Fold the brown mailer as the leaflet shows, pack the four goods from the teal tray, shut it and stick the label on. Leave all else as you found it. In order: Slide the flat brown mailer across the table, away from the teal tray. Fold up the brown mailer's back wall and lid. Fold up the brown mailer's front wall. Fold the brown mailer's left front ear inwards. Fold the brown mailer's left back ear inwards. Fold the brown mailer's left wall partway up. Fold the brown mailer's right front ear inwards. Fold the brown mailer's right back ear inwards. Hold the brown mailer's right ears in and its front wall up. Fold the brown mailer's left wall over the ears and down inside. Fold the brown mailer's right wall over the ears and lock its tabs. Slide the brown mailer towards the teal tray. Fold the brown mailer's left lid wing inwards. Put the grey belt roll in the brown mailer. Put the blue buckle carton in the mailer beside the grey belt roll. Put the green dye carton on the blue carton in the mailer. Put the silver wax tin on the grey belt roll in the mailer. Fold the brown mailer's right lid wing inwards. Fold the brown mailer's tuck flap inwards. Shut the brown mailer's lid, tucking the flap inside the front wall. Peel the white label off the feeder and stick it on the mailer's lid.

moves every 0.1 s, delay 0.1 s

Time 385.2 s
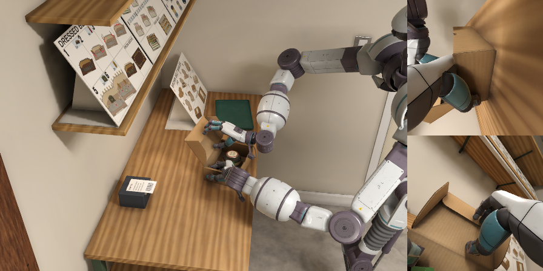C535 R513792665426559533446419523062t521516653i530599654m506599654e612733734 L511818630425552541454504411003t520458653i529435654m506434655e630790522

R518480492497500494500e503486510
R517479493497500493500e503486509
R517481493497500492500m500500501e503488509
R516478493497500492500e502487509
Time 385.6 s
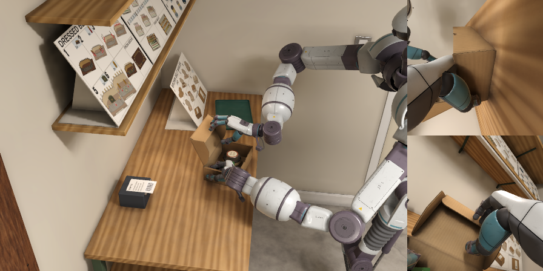C535 R521784661431566530439425526061t521516653i530599654m506598654e613728738 L511818630425552541454504411003t521458653i529435654m506434655e630790522

R516478492497500492500e502487508
R516477493496500491500e502487507
R515475493496500491500e502486506
R514476493496500491500m500501500e501486506
